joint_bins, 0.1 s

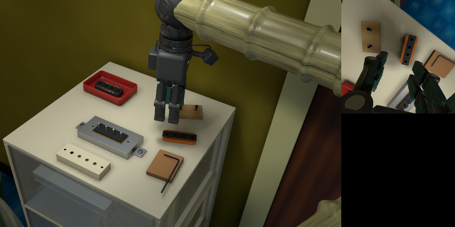R joints 123 37 79 116 -63 -87 -31, 590 -52 954, 0 0 -100, -96 -30 0, 52. Torso joints 417. Camera 15 -325 1446, 71 33 -63, 47 -88 7

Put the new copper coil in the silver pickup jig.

128 132 127 131 127 128 124 118 128
